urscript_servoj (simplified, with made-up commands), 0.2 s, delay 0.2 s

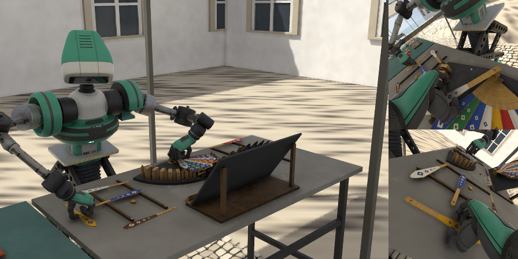R joints -65 123 49 84 146 -63 -87, 480 -263 -4, -15 2 -99, -1 100 2, 9, tips 18 29 107, 18 62 109, 7 43 69, -9 41 61, -21 40 55. L joints 51 60 -36 101 109 -103 -71, 397 258 65, -16 5 -99, 37 93 -2, 9, tips 18 -29 107, 18 -62 109, 6 -44 68, -10 -41 61, -22 -40 55. Torso joints 204. Base. Camera 1880 -886 757, -74 61 -28, 64 77 -1
right: servoj([-1.1314, 2.1549, 0.8550, 1.4664, 2.5521, -1.1025, -1.5150])
right: rq_move(232)
right: set_thumb([0.018, 0.029, 0.107])
right: set_index([0.018, 0.062, 0.109])
right: set_middle([0.007, 0.043, 0.069])
right: set_ring([-0.009, 0.041, 0.061])
right: set_little([-0.021, 0.040, 0.055])
left: servoj([0.8818, 1.0509, -0.6243, 1.7688, 1.9111, -1.8045, -1.2475])
left: rq_move(232)
left: set_thumb([0.018, -0.029, 0.107])
left: set_index([0.018, -0.062, 0.109])
left: set_middle([0.006, -0.044, 0.068])
left: set_ring([-0.010, -0.041, 0.061])
left: set_little([-0.022, -0.040, 0.055])
set_torso([0.204])
set_base([0.000, 0.000, 0.0000])

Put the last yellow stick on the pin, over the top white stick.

right: servoj([-1.1344, 2.1558, 0.8551, 1.4651, 2.5533, -1.1014, -1.5167])
right: rq_move(243)
right: set_thumb([0.018, 0.031, 0.106])
right: set_index([0.019, 0.058, 0.107])
right: set_middle([0.006, 0.043, 0.070])
right: set_ring([-0.010, 0.041, 0.061])
left: servoj([0.8744, 1.0493, -0.6271, 1.7668, 1.9045, -1.7981, -1.2546])
left: rq_move(241)
left: set_thumb([0.018, -0.031, 0.106])
left: set_index([0.019, -0.059, 0.107])
left: set_middle([0.006, -0.044, 0.069])
left: set_little([-0.021, -0.040, 0.055])
set_base([0.000, 0.000, -0.0001])
